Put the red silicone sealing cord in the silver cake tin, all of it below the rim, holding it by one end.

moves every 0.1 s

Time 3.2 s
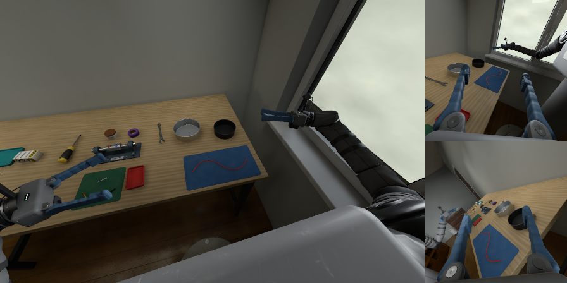C549 R557604378404507528528543586124e628602277 L424592296584507554554497416124e398631196

L500500500500500500460
L504502503499500501460
L510504507499499502460
L520509515497498504500
L531515523496496506460
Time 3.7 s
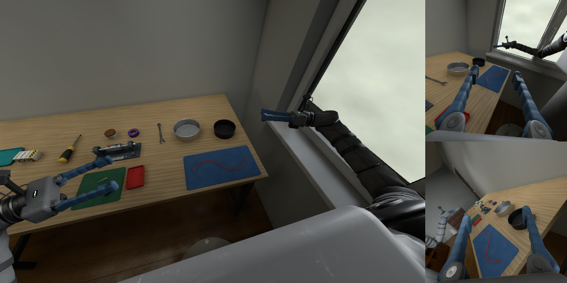C549 R557604378404507528528543586124e628602277 L428593299583510555555497417084e398632197

L540522530494495508464e508507516
L546528535493494509500e509509520
L548532537492494510500e510509523
L548536537492494510500e510508524
L547538536492494511500e512509525
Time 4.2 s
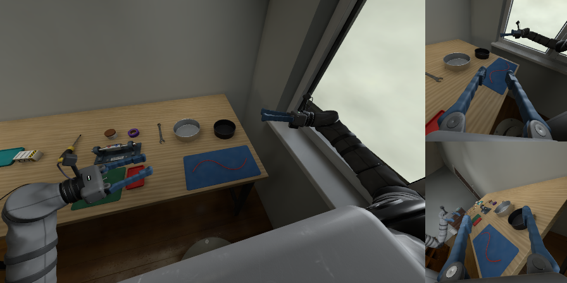C549 R556604378404507528528543586124e628602277 L447606313577526558561496421049e402635205

L546541535492494511500e514509526
L545543534492493511500e517509527
L544545533492493511500e520509527
L543547532492493511500e523509528
L542549531492494511500e526509528
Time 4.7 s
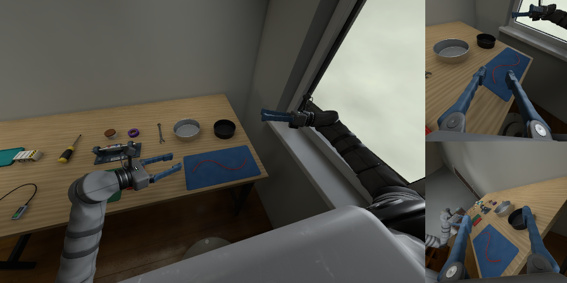C549 R556604378404507528528543586124e628602277 L465623326567543561568497427049e409638215

L539548530493494511500e528508527
L536546527493495510500e523505525
L530539522494495509500e504499524
L523530517495496507500e481492524
L514521511e472489520
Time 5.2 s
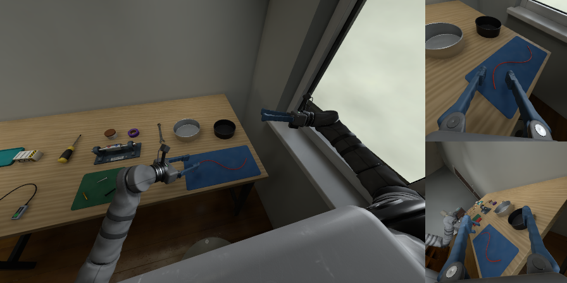C549 R556604378404507528528543586124e628602277 L477639336557555561573500431049e414640226

Le478491512
hold
hold
hold
L500502500500500500474
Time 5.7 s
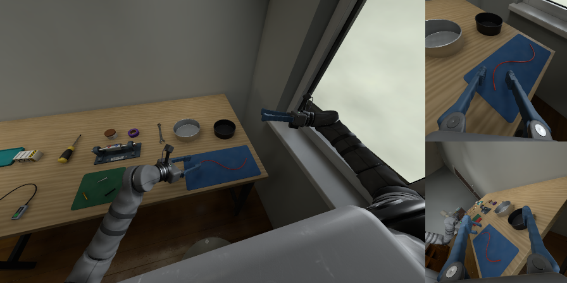C549 R557604378404507528528543586124e628602277 L478641337556557560574500432049e409637229

L500507500
L501513500
L501521501
L501525501
L500525501
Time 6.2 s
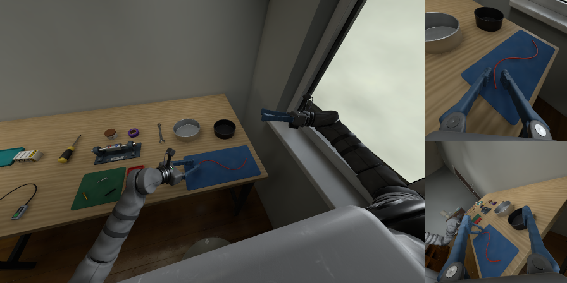C549 R557604378404507528528543586124e628602277 L479647337556557560574500432023e410638227

L500521500
L500516500
L500512500
L500508500
hold
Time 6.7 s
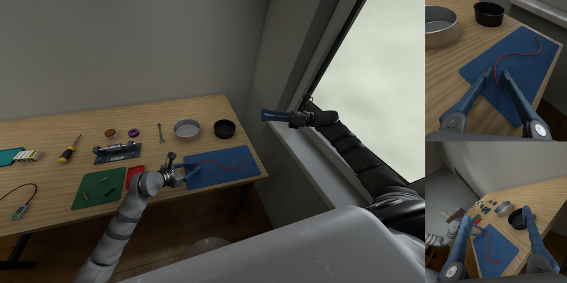C549 R557604378404507528528543586124e628602277 L479652338556556561574500432022e411639224

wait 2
L500505500
L500503500499500501490
L500503500499500501490
L500503500499500501490
L499503501499500501484
hold
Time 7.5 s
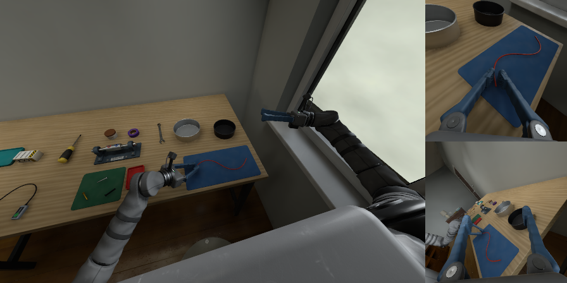C549 R556604378404507528528543586124e628602277 L479653337556557560573500432000e411639225

hold
L499502501500499500500
hold
hold
hold
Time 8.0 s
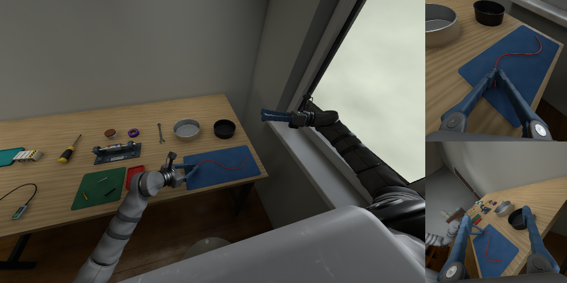C549 R557604378404507528528543586124e628602277 L479653337555557560574500432000e411639225

L499494504
L500485509
L501470516
L502458521e498493537
L502447527e498489547
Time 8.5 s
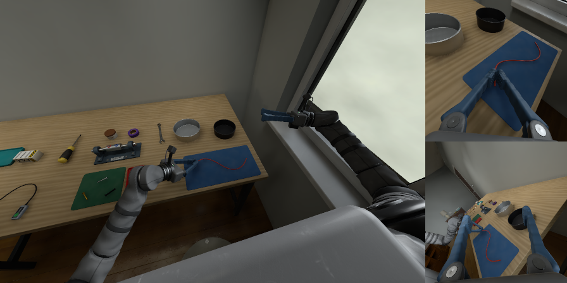C549 R556604378404507528528543586124e628602277 L479646341555557561574500433000e410637231

L502440532501501499500e496484555
L503435536e486474563
L503435537e478464566
L502434538501500499500e475456566
L502435536e475451562
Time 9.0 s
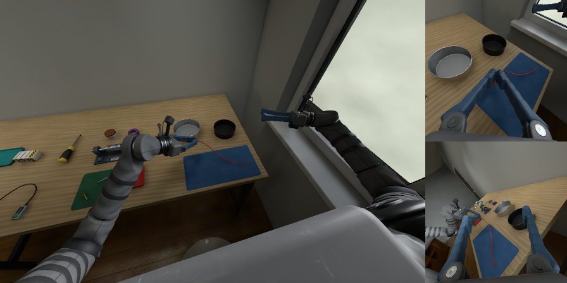C549 R557604378404507528528543586124e628602277 L480620355556556561574500432000e405627256

L502434533501500499500e480450556
L501434529501500499500e481447551
L499434525e485450544
L495434521502500499500
L491434518
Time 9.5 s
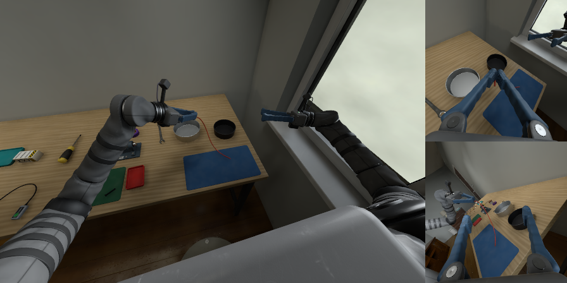C549 R556604378404507528528543586124e628602277 L480594367556555562574500433000e398606277

L487434516
L482434517501500499500
L478436519501500499500
L474442521e495461518
L470450524501500499500
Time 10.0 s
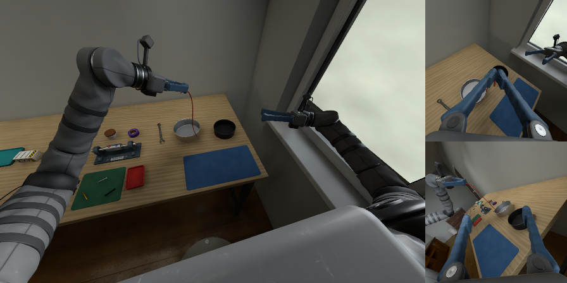C549 R557604378404507528528543586124e628602277 L473568375557553562574500433000e395588287

L469462526502500499500
L468473527
L469484525502500499500
L472490523
L476496520501500499500
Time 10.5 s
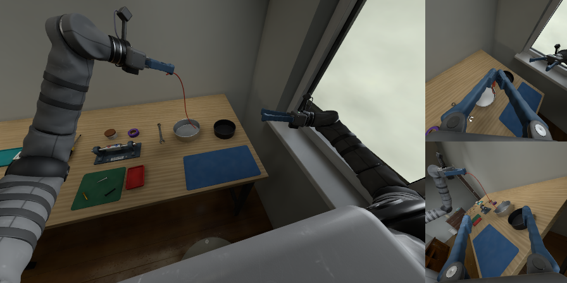C549 R556604378404507528528543586124e628602277 L460557385558552563573500432000e393579290

L480498517501500499500
L485499513501499499500
L489500509501499499500
L493500505
hold
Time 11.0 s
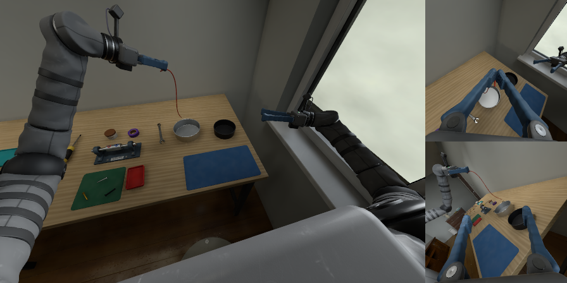C549 R557604378404507528528543586124e628602277 L455556390559550564574500432000e393578290

hold
hold
hold
hold
hold
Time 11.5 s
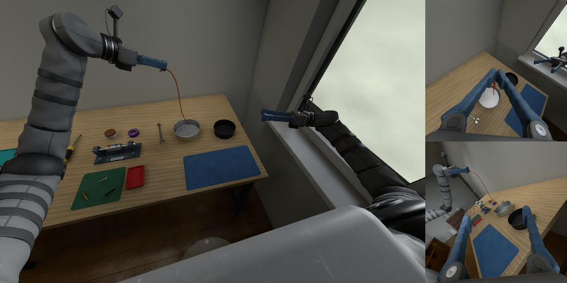C549 R557604378404507528528543586124e628602277 L454556390558550564574500433000e392578290

hold
hold
hold
hold
hold
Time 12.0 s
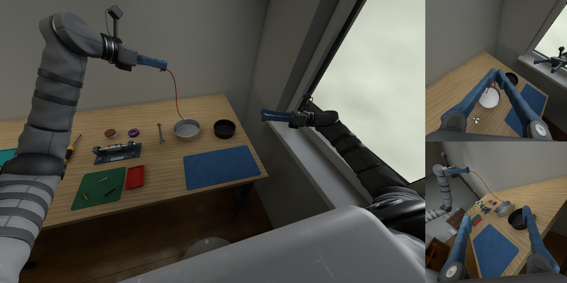C549 R557604378404507528528543586124e628602277 L454556390558550564574500433000e392578290

L501507499
L501516497
L502530492e499525489
L503539487e498534484
L504547483e497539479
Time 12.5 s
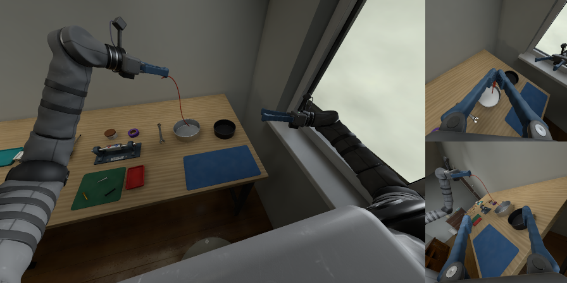C549 R557604378404507528528543586124e628602277 L454562389558550564574500433000e392584287

L502550483e496539476
L493551491e496534477
L483549500e497528480
L476547510
L474546517
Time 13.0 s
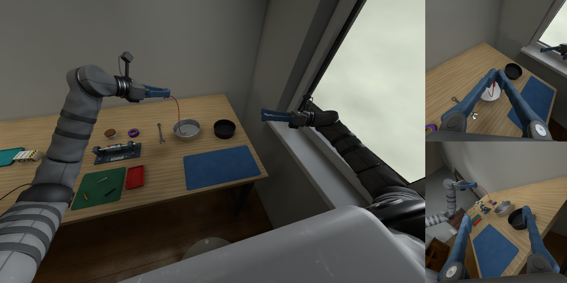C549 R557604378404507528528543586124e628602277 L451583386558550564574500433000e391597278

L478546523499501501500
L485547528498500502500
L494548529497500503500
L502549526496500504500
L511550518496499504500e521507509
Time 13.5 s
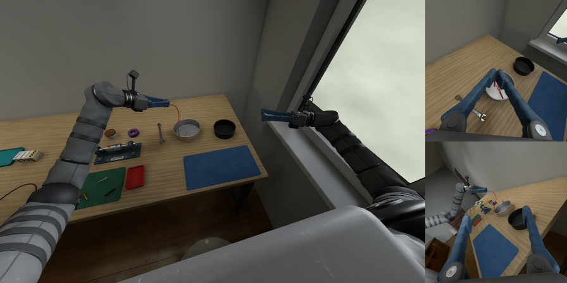C549 R557604378404507528528543586124e628602277 L446602396558553562573500432000e394600280

L518551510495499505500e521512505
L523551500495499505500
L524550492495500505500
L524549485495500505500
L525547480495500505500
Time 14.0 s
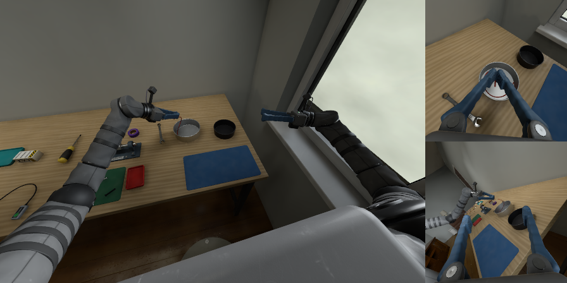C549 R557604378404507528528543586124e628602277 L453621397554560559573500432000e401605280

L525546481495500505500
L524545486494500506500
L522542495494500506500e519509503
L521538503494500505500
L518532509495500505500
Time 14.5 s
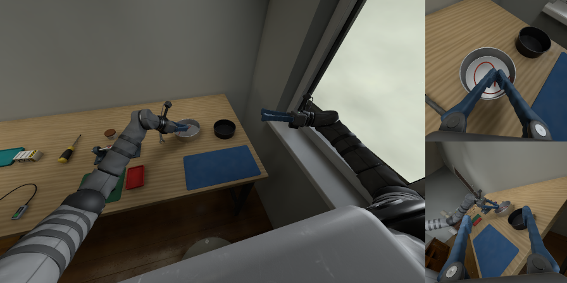C549 R557604378404507528528543586124e628602277 L463641392549569553573500432000e407610279

L513528513495500504500
L509522514496499504500
L506518513497499503500
L503511509
hold
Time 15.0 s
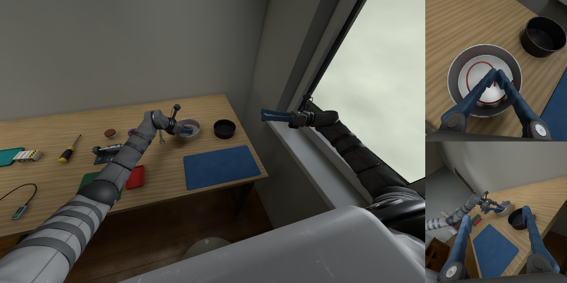C549 R557604378404507528528543586124e628602277 L467650397546574549574500432000e415607284

hold
hold
hold
L500500500500500500518
hold
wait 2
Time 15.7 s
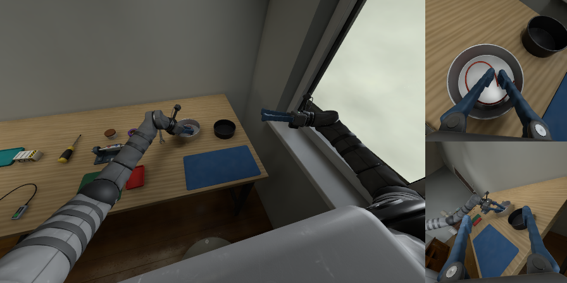C549 R557604378404507528528543586124e628602277 L467650397545574549574500433009e415607285

hold
hold
L499496499
L498488497501500499500
L494476493502500498540
L490463489503500497540
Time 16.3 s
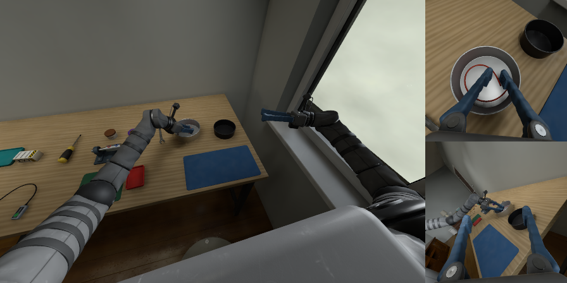C549 R557604378404507528528543586124e628602277 L466646396546573550574500433018e413607284

L485452484504500496540
L482446481505501496540e469499485
L481445478505501495540
L480447477504501495531
L482454480504500496500
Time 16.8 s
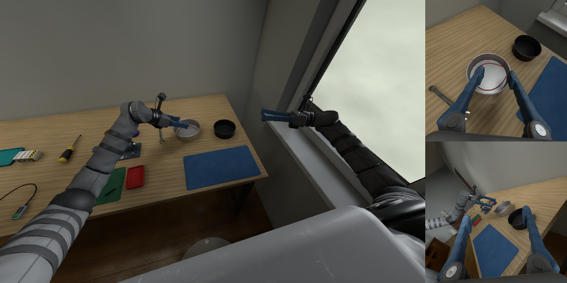C549 R557604378404507528528543586124e628602277 L459625388550567555574500433059e401607278

L485464484503500497500
L491476489
hold
L498494498500501499500
hold
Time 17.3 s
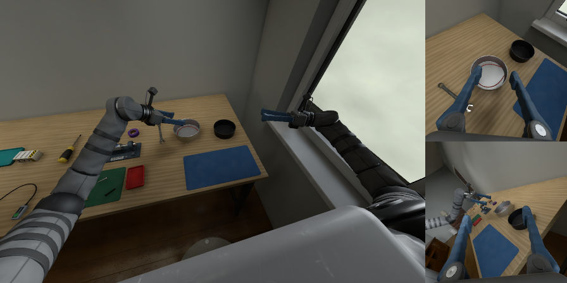C549 R557604378404507528528543586124e628602277 L456617384551565556574500432070e395606275

hold
hold
hold
hold
hold
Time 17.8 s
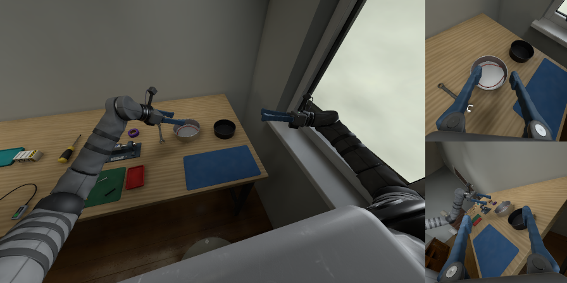C549 R557604378404507528528543586124e628602277 L456617384552564556574500432070e395605275

hold
hold
hold
hold
hold
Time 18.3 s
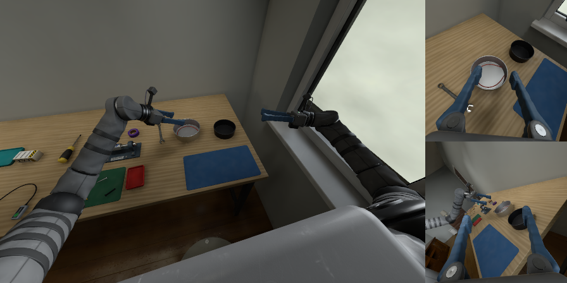C549 R557604378404507528528543586124e628602277 L456617384552564556574500432070e395605275

done
